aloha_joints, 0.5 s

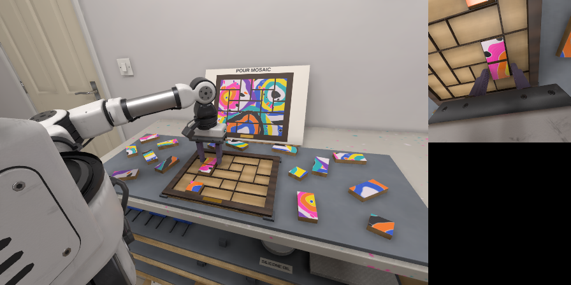R joints -62 95 83 114 82 94 127, 686 37 39, 0 0 -100, -1 100 0, 48. Torso joints 572. Base. Camera 194 -193 389, 81 35 -47, 35 -93 -9
[-1.081, 1.665, 1.445, 1.982, 1.431, 1.649, 2.223, 0.44, 0.572, 0.000, 0.000, 0.000]

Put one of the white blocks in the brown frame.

[-1.098, 1.690, 1.408, 1.968, 1.393, 1.674, 2.221, 0.44, 0.572, 0.000, 0.000, 0.000]
